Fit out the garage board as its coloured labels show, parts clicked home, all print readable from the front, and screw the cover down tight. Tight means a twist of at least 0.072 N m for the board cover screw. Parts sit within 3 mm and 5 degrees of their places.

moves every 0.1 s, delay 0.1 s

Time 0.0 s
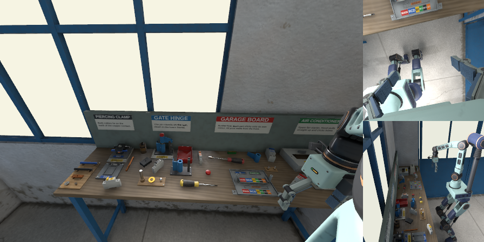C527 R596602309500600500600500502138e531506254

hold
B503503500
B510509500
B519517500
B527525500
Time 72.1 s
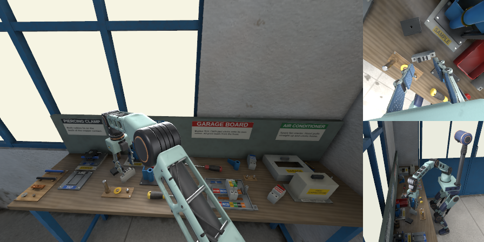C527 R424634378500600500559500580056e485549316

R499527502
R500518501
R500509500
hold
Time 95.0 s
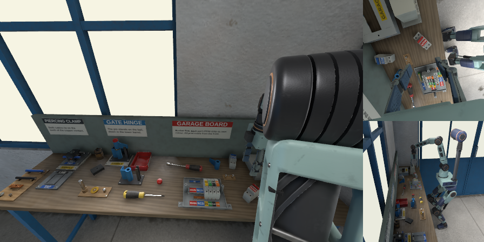C527 R575607356499600500496500400069e535510282

B498462500
B498461500
B499461500
B498461500
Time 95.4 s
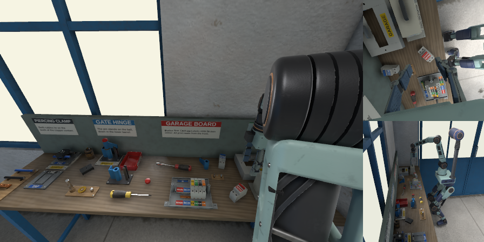C527 R575607356499600500496500400069e535510282

B498462500
B498463500
B498464500
B498465499
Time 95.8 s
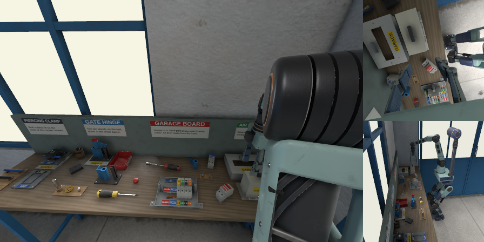C527 R575607356499600500496500400069e533510282

B498466499
B499468500
B499471500
B499473500
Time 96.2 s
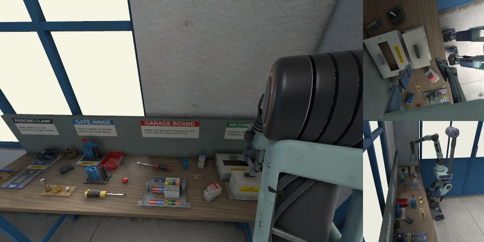C527 R575607356499600500496500400069e533510282

B499475500
B499478500
B499481500
B499484500
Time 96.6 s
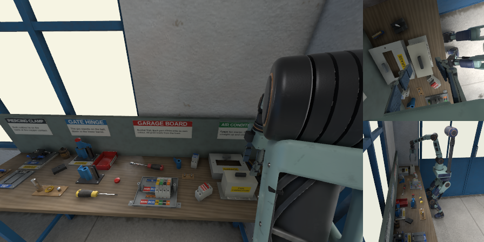C527 R575608356499600500496500400069e534510282

B499488500
B499492500
B500495500
hold
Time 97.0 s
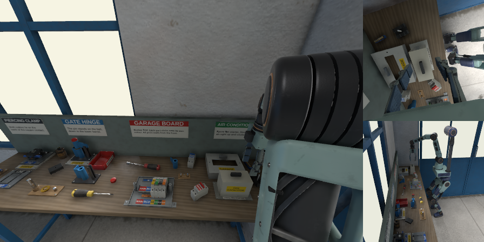C527 R575607356499600500496500400069e535510282

hold
hold
hold
hold
R510504516500498500500
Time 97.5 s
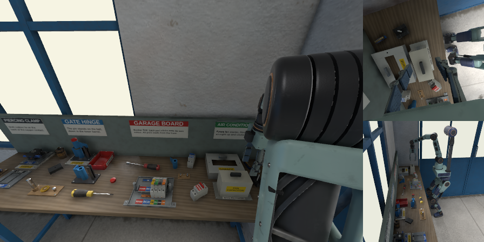C527 R575607356499600500496500400069e535510282

R521509533500496500500
R529513543500494500500
R530512545500494499500
R531512545501494499500
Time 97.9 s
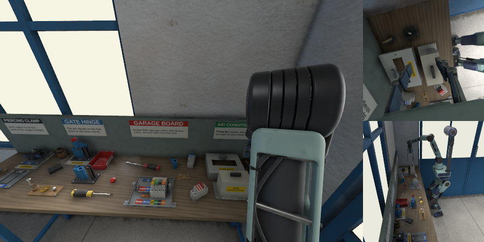C528 R584611370499600499503499400069e538519302

R530514546501494499500
R530518545501494499500
R528524543501493500500
R524535535501493500500
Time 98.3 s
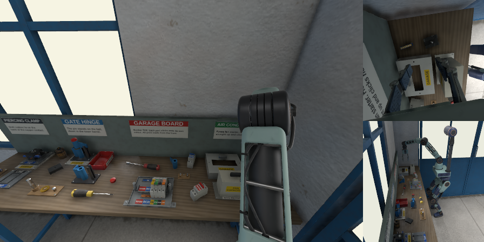C527 R597619389500600499512499401069e549535321

R518543526501494499500
R510544515501496499500
R504540508501497499500
R502526503
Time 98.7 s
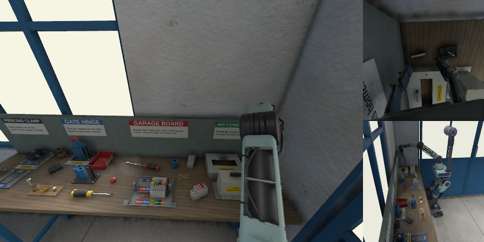C528 R604637399499600499520499402069e555548329

R500510501
R499501500
R499500500
hold
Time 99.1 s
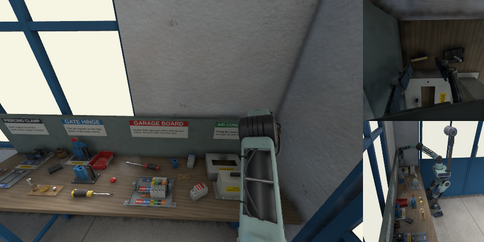C527 R604641399500600499521499402069e555548330

hold
R503513506501503500500
R506526512501506500500
R505531509
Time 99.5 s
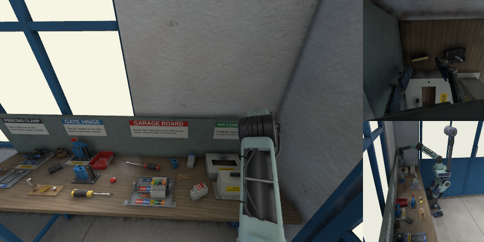C527 R604643400500600500519500402069e555550331

R502524504
R500513500
hold
R500500500
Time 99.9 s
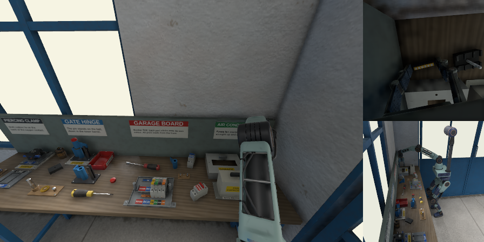C527 R605654402500600500516500401069e557556333

hold
R500500500500501500479
hold
R500500500500500500500
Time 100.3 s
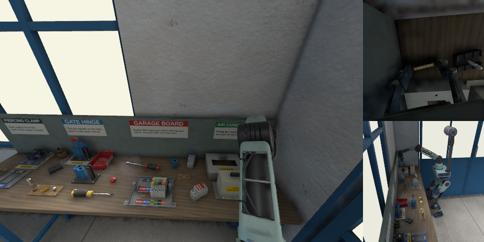C527 R605654402500600500515500401067e557556333

hold
hold
hold
hold
